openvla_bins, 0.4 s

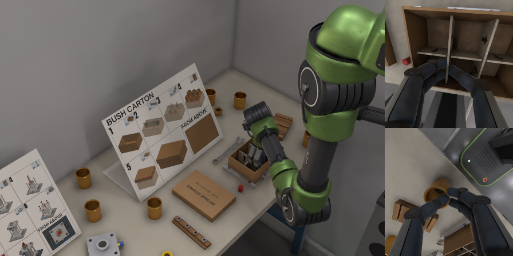R 430 31 1734, -2 70 71, 10 71 -70, 0, tips 0 -8 144, 12 5 145, -12 5 146. L 223 116 1650, -11 80 59, 68 -38 63, 0, tips 0 5 144, 12 -9 146, -12 -8 146. Base. Camera 1249, 2 -74 -68

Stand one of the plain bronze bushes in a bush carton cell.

128 128 128 128 128 128 0 128 128 128 128 128 128 128 128 128 127 128 128 128 128 128 0 128 128 128 128 128 128 128 128 128 128 128 128
